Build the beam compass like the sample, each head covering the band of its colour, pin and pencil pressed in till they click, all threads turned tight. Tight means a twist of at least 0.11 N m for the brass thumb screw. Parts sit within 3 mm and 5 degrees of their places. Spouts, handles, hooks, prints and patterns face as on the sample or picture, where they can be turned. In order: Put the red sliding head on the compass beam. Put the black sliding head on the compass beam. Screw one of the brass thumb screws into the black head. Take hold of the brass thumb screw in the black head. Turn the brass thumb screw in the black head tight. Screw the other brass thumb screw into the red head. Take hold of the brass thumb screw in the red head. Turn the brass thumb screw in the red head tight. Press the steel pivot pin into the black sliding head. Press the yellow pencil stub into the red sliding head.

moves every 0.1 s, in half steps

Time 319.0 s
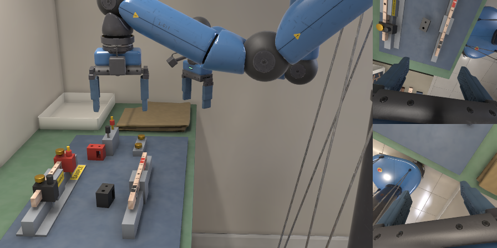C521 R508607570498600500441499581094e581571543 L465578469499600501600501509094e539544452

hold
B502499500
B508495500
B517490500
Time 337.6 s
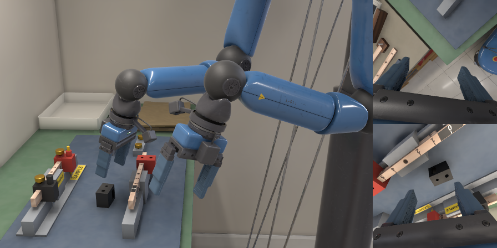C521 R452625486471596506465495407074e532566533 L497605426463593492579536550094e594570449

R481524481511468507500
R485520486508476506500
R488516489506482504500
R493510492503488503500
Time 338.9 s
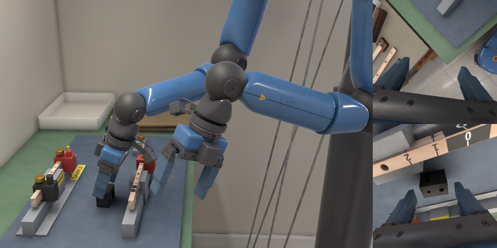C521 R449637483467594506484501401074e529564529 L497605426463593492579536550094e594570449

R500524500
R500514500
hold
hold
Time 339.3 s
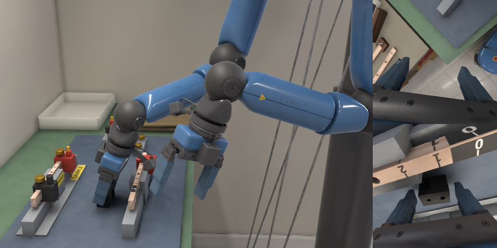C521 R448640483467594506484500401074e528564528 L497605426463593492579536550094e594570449

R502498499500500500460
R502498499500500500460
R500500500500500500460
hold
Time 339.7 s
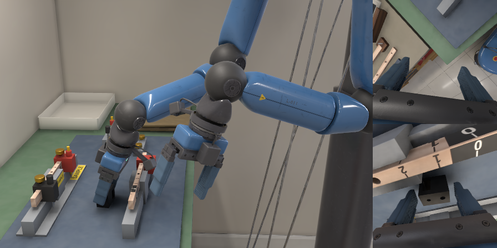C521 R449640483467594506484501401064e528564528 L497605426463593492579536550094e594570449

R500498500500500500460
R500498500500500500460
R500500500500500500490
R500500500500500500490
R500498500500500500490
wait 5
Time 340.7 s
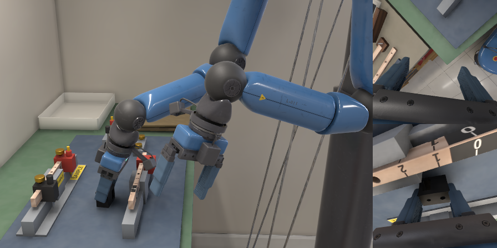C521 R449640483467594506484501401049e528564528 L497605426463593492579536550094e594570449

R500486500
R500468500
R504446499500496500500
R508432493501488497500
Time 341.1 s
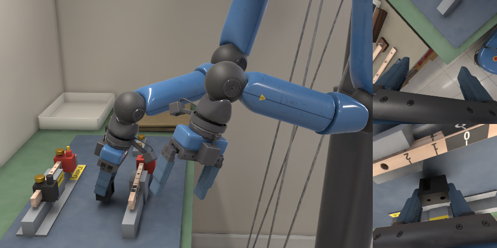C521 R449633483467594505485500401049e530565530 L497606426464593492579536550094e594570449

R517432475504466492500
R526440459504444488500
R532458451504430488500
R534478446502424489500
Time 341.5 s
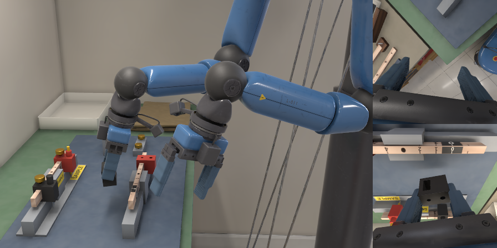C521 R454621475473596497523503403049e531565529 L497605426463593492579536550094e594570449

R536488445499420490500
R538490445497418492500
R538492445495420498500
R538492445494420500500
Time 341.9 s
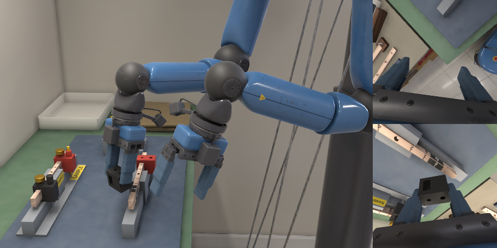C521 R463619463485597482575500434049e530564528 L497605426464593492579536550094e594570449

R538492445490418501500
R535492448489422504500
R529508456489436506500
R524524466491452505500
